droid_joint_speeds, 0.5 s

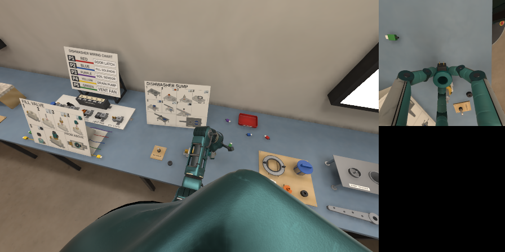R joints 62 17 86 -29 -75 -132, 240 -417 945, 0 0 -100, 34 94 0, 30, tips 0 -22 152, 21 12 152, -21 12 152. Torso joints 834. Base. Head -49 54. Camera 77 -55 1718, 38 -44 -81, -75 -66 0

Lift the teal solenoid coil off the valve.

[0.20, 0.04, -0.56, -0.12, 0.42, 0.33, 0.90, 0.000, 0.000, 0.000, 0.000, 0.000, 0.000, 0.000, 0.000, 0.000, 0.000, 0.000, 0.000, 0.000, 0.00, 0.00]
